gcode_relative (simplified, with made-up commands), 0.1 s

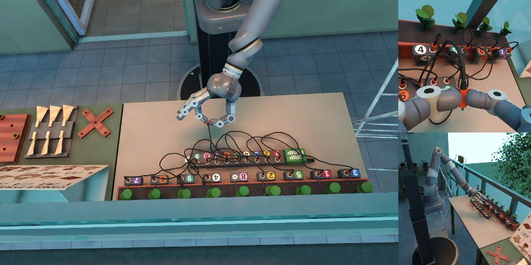R 566 -146 223, 58 -54 -62, -38 -84 38, 3, tips 0 -16 157, 30 94 176, 0 11 160, -30 94 176. Base. Camera 959 -177 1009, -42 0 -91, 14 99 -7

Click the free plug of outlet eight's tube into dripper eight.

G91 G1 X3.1 Y5.3 Z2.0 A0.8 B-3.9 C-0.2 S0.0
